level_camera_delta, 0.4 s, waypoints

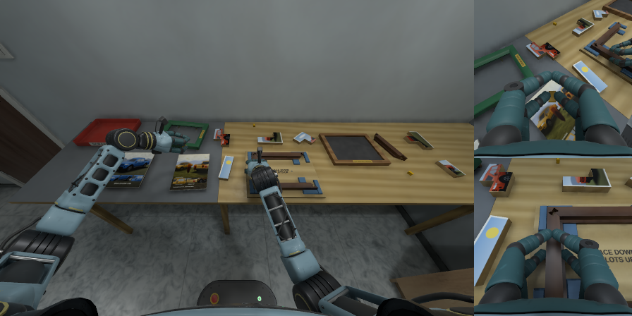R 84 546 449, 1 63 78, 100 -1 0, 0, tips 19 -8 131, 19 6 131, -19 20 131, -19 -18 131. L -213 440 482, 57 58 58, 71 0 -70, 0, tips 19 4 131, 19 -9 130, -19 -11 131, -19 9 131. Base. Head 0 48. Camera 592, 0 74 67, 100 0 0

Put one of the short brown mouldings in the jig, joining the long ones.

R500500500500500500532t500484500i500519500m500505500r500493500 L500500500t500497499i500503499m500505498r500495498 B500500500 E501500
